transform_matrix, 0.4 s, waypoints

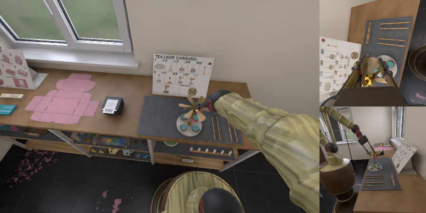R 472 -68 243, 48 -18 -86, -88 -14 -46, 36. Base. Camera 45 193 865, 57 1 -82, 2 -100 0
matrix: 0.033 -0.876 0.481 0.472 -0.973 -0.137 -0.183 -0.068 0.227 -0.462 -0.857 0.243; gripper: 0.036
base: 0.000 0.000 0.000

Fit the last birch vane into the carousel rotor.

matrix: 0.101 -0.866 0.489 0.476 -0.984 -0.159 -0.079 -0.072 0.146 -0.473 -0.869 0.238; gripper: 0.000
